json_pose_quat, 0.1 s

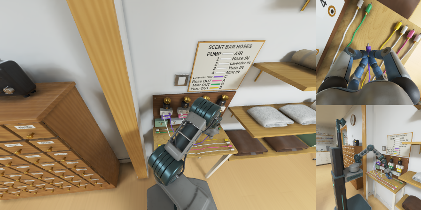R 478 -324 54, 17 -32 -93, -93 26 -25, 6, tips 0 -15 156, 15 0 156, 0 11 158, -11 0 158. Base. Camera 24 154 811, 75 -8 -66, -11 -99 0
{"arm": {"position": [0.478, -0.324, 0.054], "rotation": [0.027, 0.582, -0.792, 0.180], "gripper": 0.006, "thumb": [0.000, -0.015, 0.156], "index": [0.015, 0.000, 0.156], "middle": [0.000, 0.011, 0.158], "ring": [-0.011, 0.000, 0.158]}, "base": [0.000, 0.000, 0.000]}

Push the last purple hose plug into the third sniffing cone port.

{"arm": {"position": [0.477, -0.324, 0.059], "rotation": [0.030, 0.586, -0.789, 0.183], "gripper": 0.000, "thumb": [0.000, 0.011, 0.138], "index": [-0.023, 0.000, 0.125], "middle": [0.000, -0.033, 0.120], "ring": [0.032, 0.000, 0.121]}}
